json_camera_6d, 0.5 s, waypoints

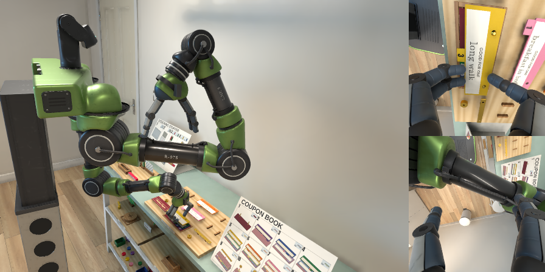R -94 -18 758, -7 93 35, 86 -13 50, 126, tips 0 -75 146, 12 74 147, -12 74 147. L -118 405 1342, -5 93 36, 77 -19 61, 34, tips 0 26 129, 12 -26 130, -12 -26 130. Base. Camera 1707, 6 -93 -35
{"right": {"position": [-0.094, -0.018, 0.758], "rotation": [-0.509, -0.336, 0.793, 0.858, -0.125, 0.498], "gripper": 0.126, "thumb": [0.000, -0.075, 0.146], "index": [0.012, 0.074, 0.147], "middle": [-0.012, 0.074, 0.147]}, "left": {"position": [-0.118, 0.405, 1.342], "rotation": [-0.634, -0.312, 0.708, 0.771, -0.193, 0.607], "gripper": 0.034, "thumb": [0.000, 0.026, 0.129], "index": [0.012, -0.026, 0.130], "middle": [-0.012, -0.026, 0.130]}, "base": [0.000, 0.000, 0.000]}

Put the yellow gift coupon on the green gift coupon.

{"right": {"position": [-0.094, -0.018, 0.758], "rotation": [-0.509, -0.336, 0.793, 0.858, -0.125, 0.498], "gripper": 0.126, "thumb": [0.000, -0.075, 0.146], "index": [0.012, 0.074, 0.147], "middle": [-0.012, 0.074, 0.147]}, "left": {"position": [-0.117, 0.407, 1.342], "rotation": [-0.635, -0.310, 0.708, 0.771, -0.194, 0.607], "gripper": 0.019, "thumb": [0.000, 0.022, 0.127], "index": [0.012, -0.023, 0.129], "middle": [-0.012, -0.022, 0.129]}, "base": [0.000, 0.000, 0.000]}
